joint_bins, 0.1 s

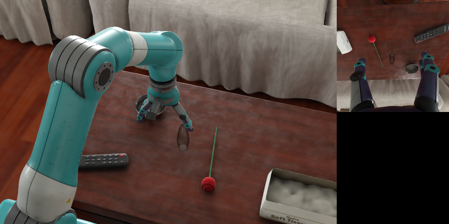R joints 14 30 97 -17 62 -121, 455 -99 248, 0 0 -100, 0 100 0, 106, tips 0 -63 122, 10 62 123, -10 62 123. Torso joints 332. Camera -274 -364 1124, 64 22 -74, 30 -95 -2

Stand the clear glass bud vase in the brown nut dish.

128 127 127 127 130 127 255 128 128 128 128 128 128 128 128 128 120
